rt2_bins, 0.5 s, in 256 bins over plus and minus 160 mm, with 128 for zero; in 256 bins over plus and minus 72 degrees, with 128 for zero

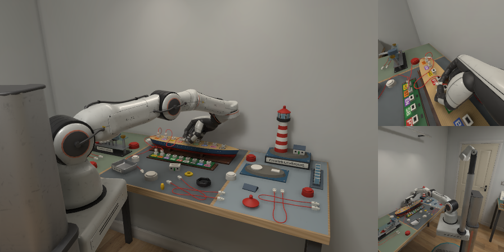R 707 -241 60, -27 59 -76, 91 41 0, 0, tips 25 53 154, 26 80 156, 9 62 96, -14 59 86, -30 57 78. Base. Camera -574 -410 534, 95 11 -29, 11 -99 -2

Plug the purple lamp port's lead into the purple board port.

0 128 129 148 128 128 128 255 128 129 127 128 126 127 128 129 126 127 129 126 128 129 125 128 128 128
